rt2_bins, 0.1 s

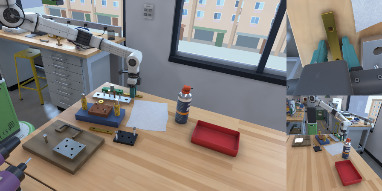R 823 315 12, -1 0 -100, 16 -99 0, 31. Base. Camera 1285 -685 667, -31 80 -51, 92 39 4

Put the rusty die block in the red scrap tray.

0 128 124 137 129 127 128 62 128 128 128
